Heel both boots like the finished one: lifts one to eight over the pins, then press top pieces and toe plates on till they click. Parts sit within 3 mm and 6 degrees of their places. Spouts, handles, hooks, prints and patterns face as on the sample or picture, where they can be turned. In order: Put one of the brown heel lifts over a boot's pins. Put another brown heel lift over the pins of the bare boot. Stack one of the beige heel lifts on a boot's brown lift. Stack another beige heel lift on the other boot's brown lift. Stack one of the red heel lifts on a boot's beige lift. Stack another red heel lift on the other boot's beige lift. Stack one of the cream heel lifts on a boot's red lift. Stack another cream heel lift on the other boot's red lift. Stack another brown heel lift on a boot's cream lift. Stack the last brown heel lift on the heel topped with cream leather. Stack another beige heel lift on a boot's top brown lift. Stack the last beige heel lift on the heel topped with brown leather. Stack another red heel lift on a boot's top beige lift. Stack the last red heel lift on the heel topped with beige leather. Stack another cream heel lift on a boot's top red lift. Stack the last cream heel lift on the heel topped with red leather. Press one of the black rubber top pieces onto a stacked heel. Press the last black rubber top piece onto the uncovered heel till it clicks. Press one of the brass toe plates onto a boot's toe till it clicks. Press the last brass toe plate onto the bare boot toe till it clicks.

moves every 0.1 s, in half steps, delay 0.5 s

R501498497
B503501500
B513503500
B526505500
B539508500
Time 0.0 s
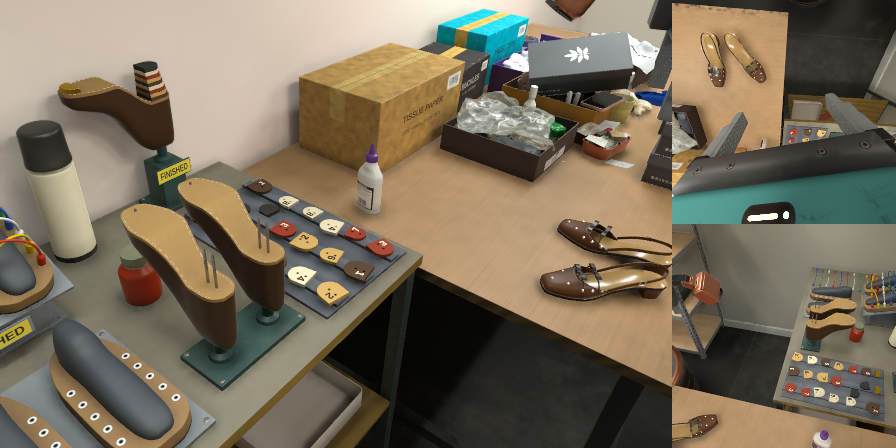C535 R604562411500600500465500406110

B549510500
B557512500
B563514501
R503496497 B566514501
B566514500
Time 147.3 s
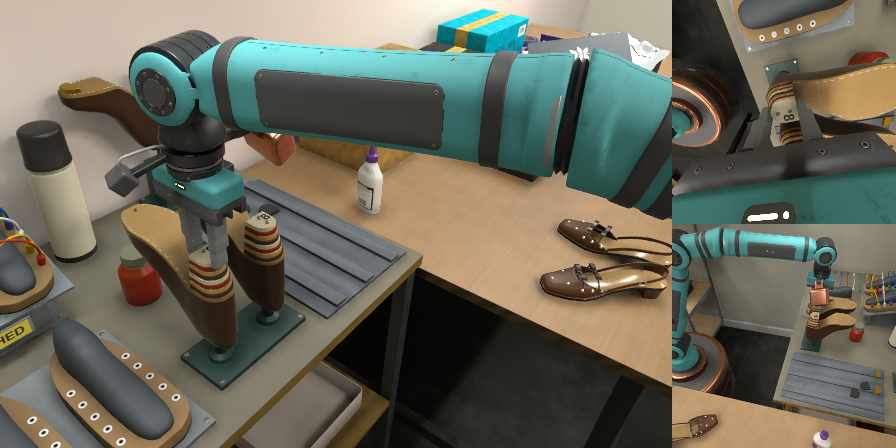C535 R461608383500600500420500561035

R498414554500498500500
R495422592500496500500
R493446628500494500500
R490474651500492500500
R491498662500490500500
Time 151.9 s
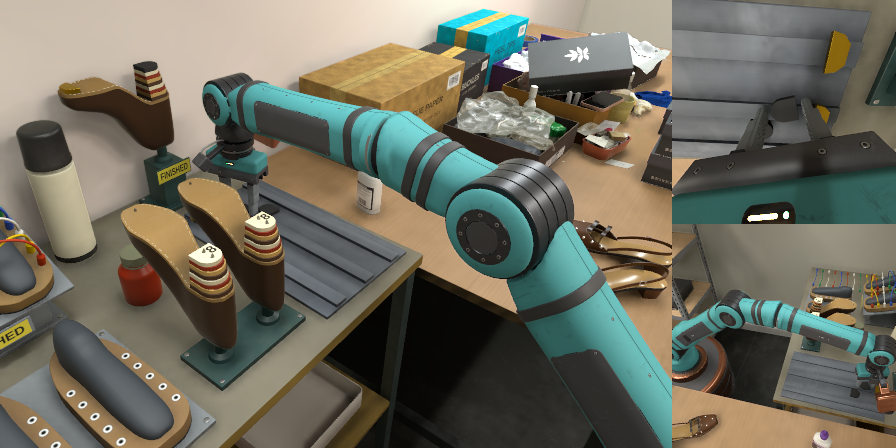C535 R455652476500600500408500539048

R501484497
R501468497
R503436492
R504406485500502500500
R511374465500506500500
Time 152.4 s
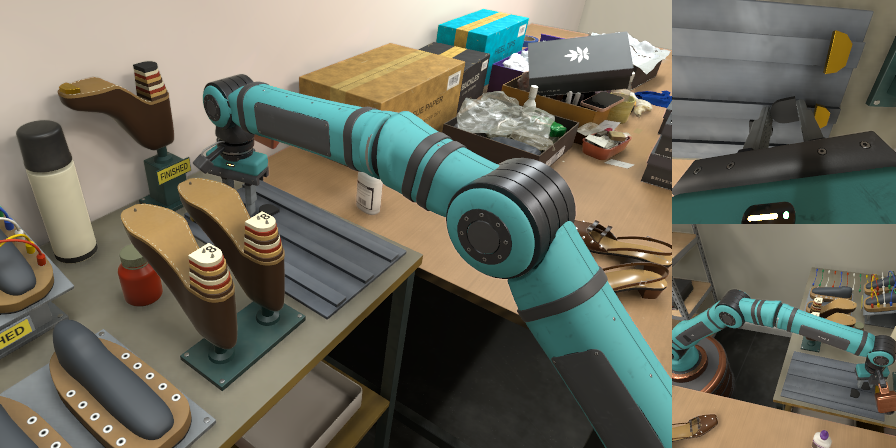C535 R455652477500600500408500538035

R517356444500508500500
R524354421500512500500
R531360401500514500500
R535372386499514498500
R537382372500514500500
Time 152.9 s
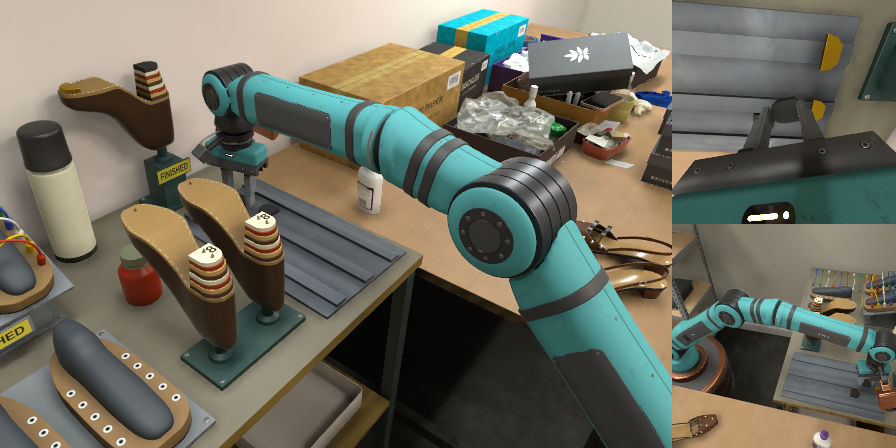C535 R455645476500600500408500538035

R541398361499516498500
R545410355500516500500
R546422348500516500500
R547434344500516500500
R549450338500514500500
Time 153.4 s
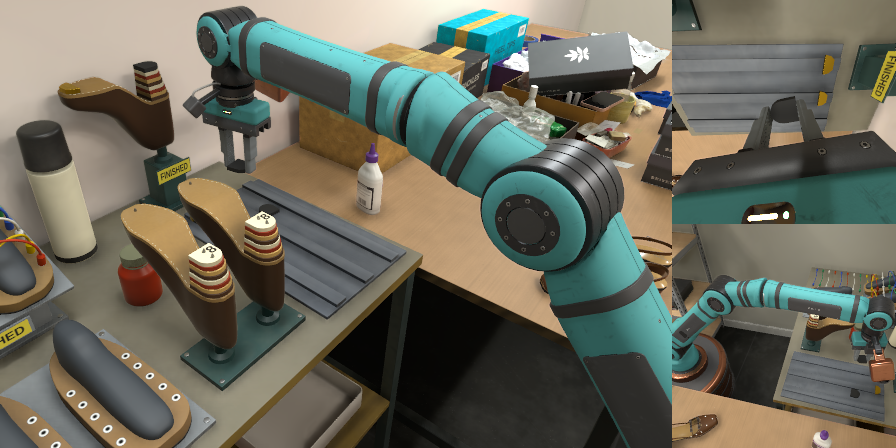C535 R460617461500600500411500546035

R549468338498514501500
R544496353
R538520378497506499500
R524536417499504498500
R514538452
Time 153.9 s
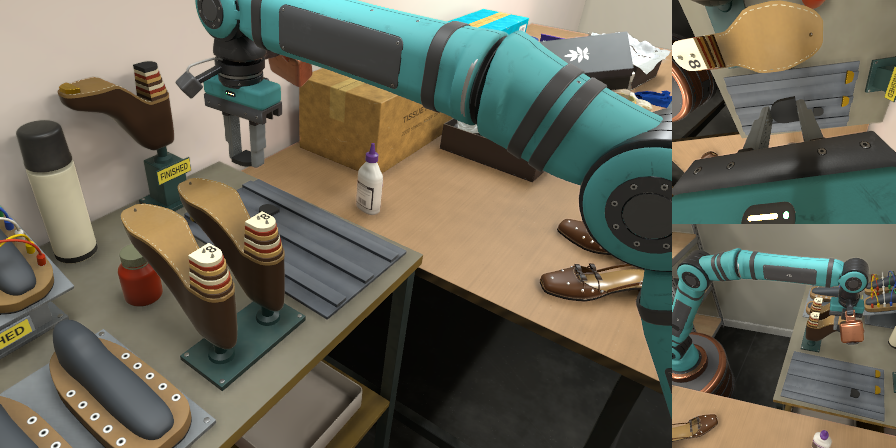C535 R469599429500600501417499556035

R507526477
hold
hold
hold
hold
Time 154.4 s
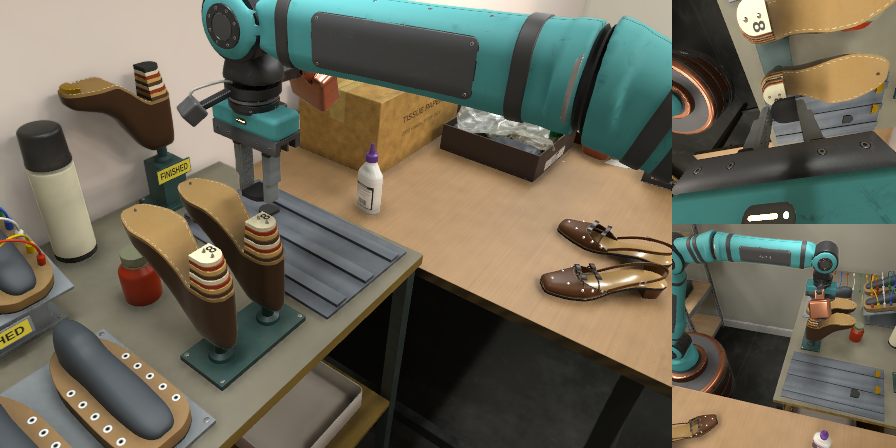C535 R476599405500600500420500561035

hold
hold
R502498499
R503498501
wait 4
R500504496500498500500
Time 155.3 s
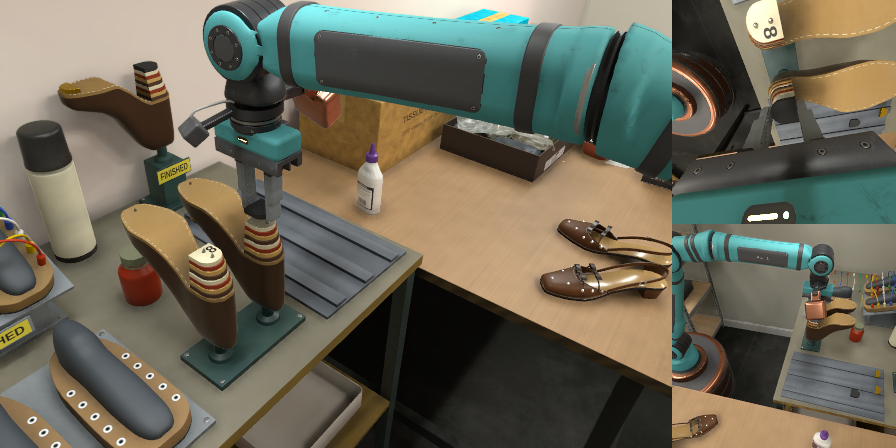C535 R477603403500600500421500561035

R500510496
R500514496
R501514497
R501514497
R501514497
R501514497
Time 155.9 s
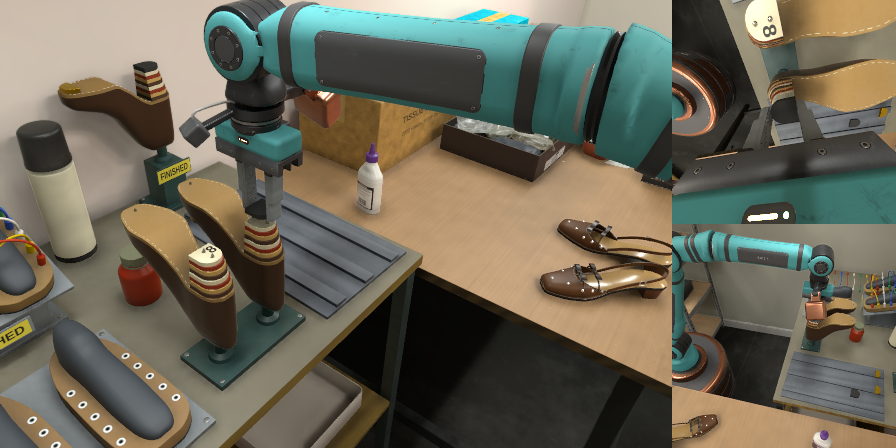C535 R477604403500600500420500561035

R501520497
R501522497
R501528497
R501532497
R501536497
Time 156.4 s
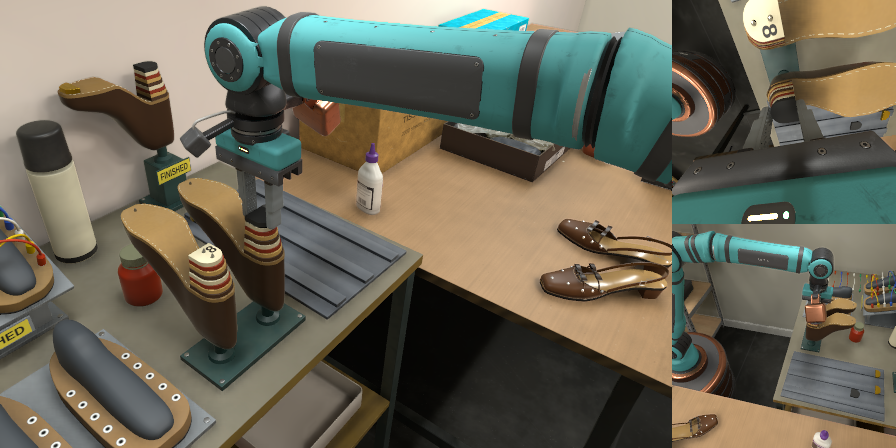C535 R477606403500600500420500560035

hold
R501538497
hold
hold
R501518497
R501500497
R501496497
R501496497500500500513
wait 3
R504492498
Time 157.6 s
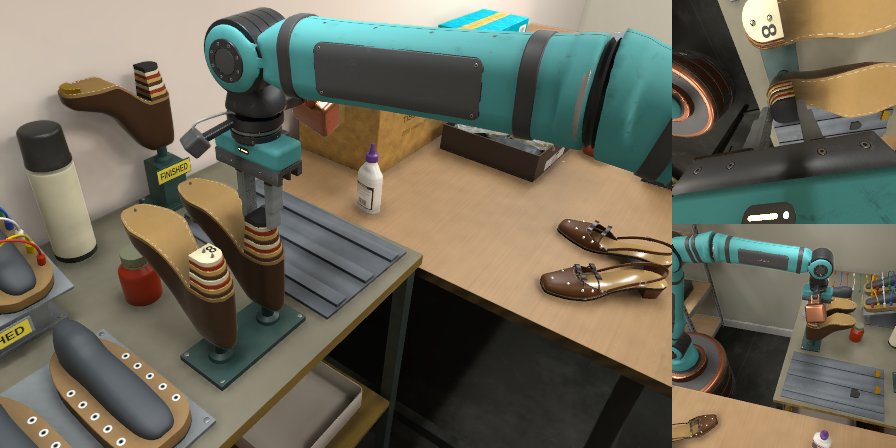C535 R477607403500600500420500560035

R502484499
R503470501
R500454515
R497446537
R492458576
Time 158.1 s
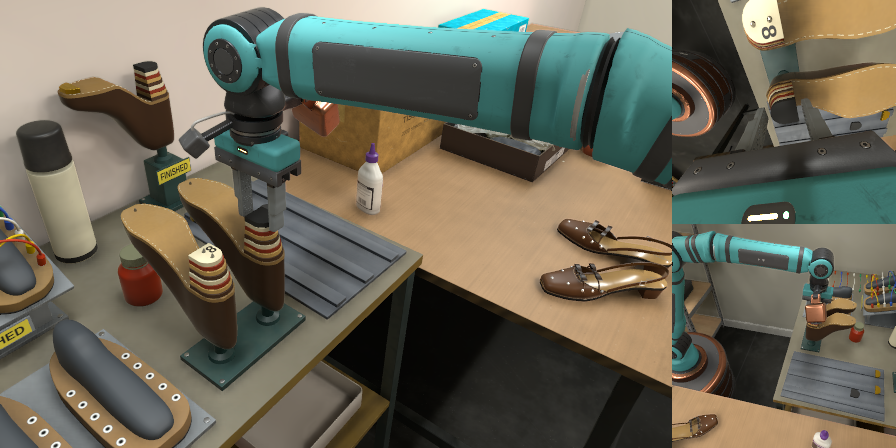C535 R476606402500600500420500560048

R487480613500502500500
R485508640500504500500
R486530655500508500500
R485548658500508500500
R484562656500508500500
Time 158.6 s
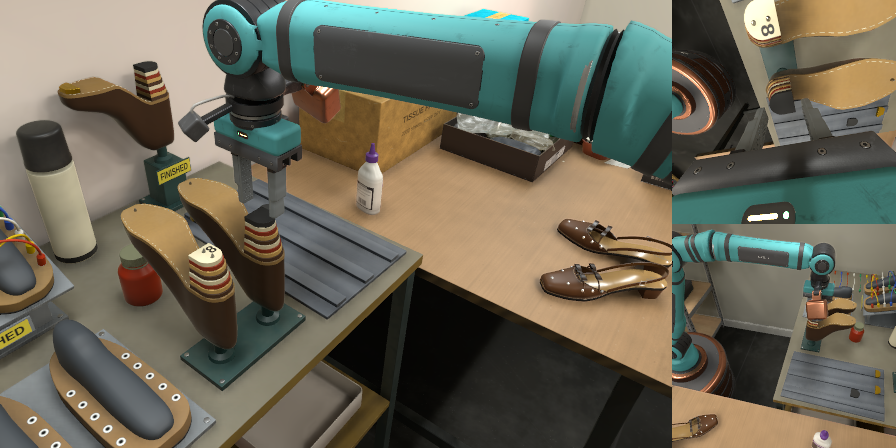C535 R476601405500600500420500560048

R484574651501508502500
R486582646501508502500
R487590639503508501500
R487598633502508499500
R487610624502508499500
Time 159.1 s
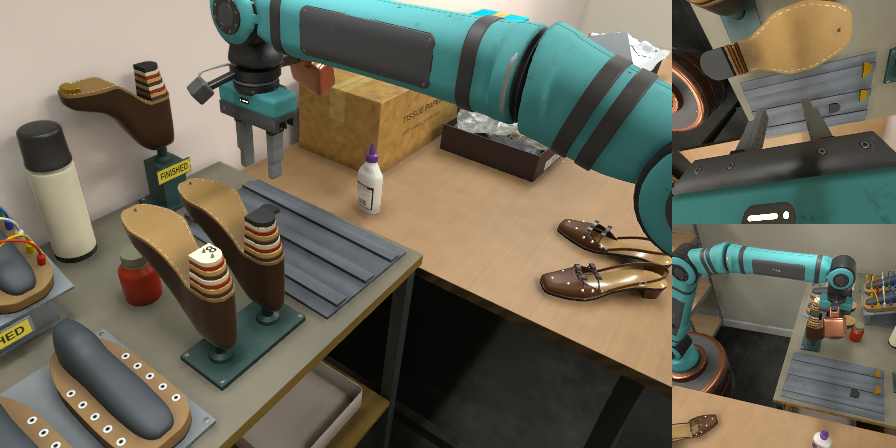C535 R473602431500600500422501563048

R489618612
R491618587501506502500
R495610563
R496586535
R499560518
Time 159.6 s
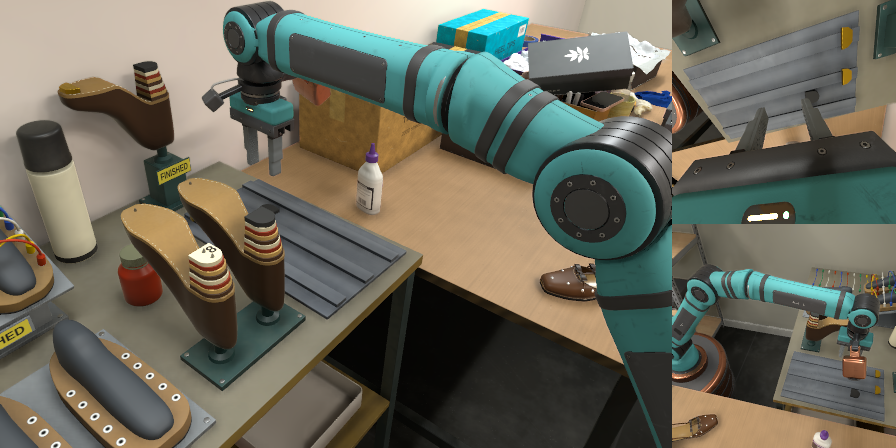C535 R470619461500600500426500567048

R501532506
R503512501502500499500
hold
R501498497
hold
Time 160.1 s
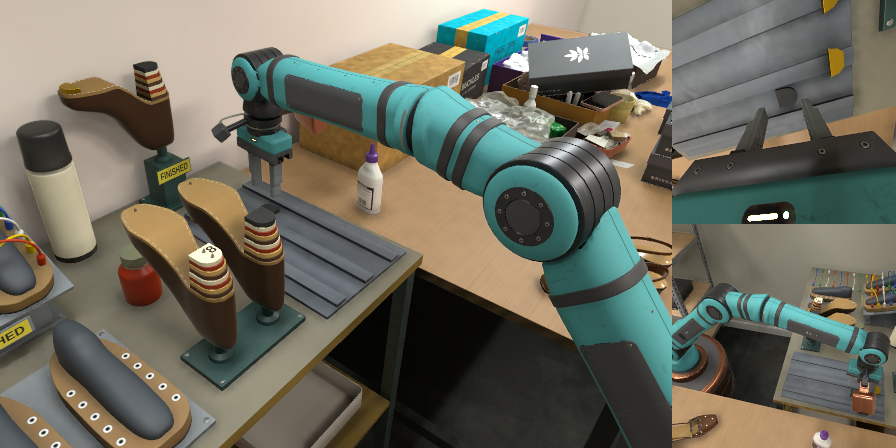C535 R468642479500600499428500570048

hold
hold
R501502497
R501510497
R501522497
